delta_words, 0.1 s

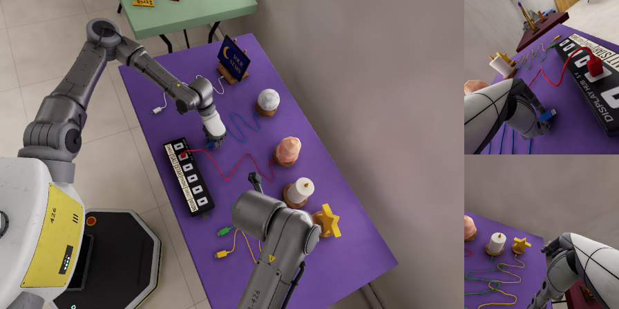R 214 695 129, 0 100 0, 100 0 0, 104, tips 9 -10 133, 25 112 135, 7 113 135, -11 113 131. L 40 1013 520, 0 100 0, -63 0 78, 7, tips 16 -34 134, 17 -67 136, 7 -47 80, -11 -43 71. Camera 1030, 11 90 42, 99 -12 0

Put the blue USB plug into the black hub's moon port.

R away 1 L left 1 down 4 tipleft 1 close 7t501497500i501507499m499500500r500500500
